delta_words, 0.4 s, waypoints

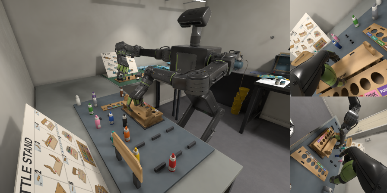R -167 272 909, -34 90 -26, 57 -2 -82, 52, tips 15 2 125, 15 92 126, 6 44 74, -10 40 66, -21 39 60. L -59 406 721, 1 100 -3, 80 1 60, 62, tips 15 -7 124, 24 -85 126, 7 -85 125, -10 -43 56, -22 -42 51. Base. Camera 1283, -1 42 91, 100 1 0

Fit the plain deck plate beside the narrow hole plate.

R left 5 down 15 near 4 tipaway 7 cw 11 tipright 11 open 1t500500500i500500500m500500500r500500500l500500499 L up 2 open 17t500510500i500490500m500490500r500501503l501501501 B500500500
